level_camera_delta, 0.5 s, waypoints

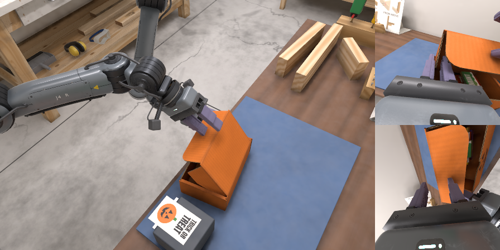R 25 583 458, 68 70 -21, -64 71 31, 50. L 71 667 536, 90 13 -43, -43 -1 -90, 18. Base. Camera 1596, -4 78 63, 100 5 0

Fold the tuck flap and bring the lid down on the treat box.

R499501499500500500501 L464488558508514508500 B500500500
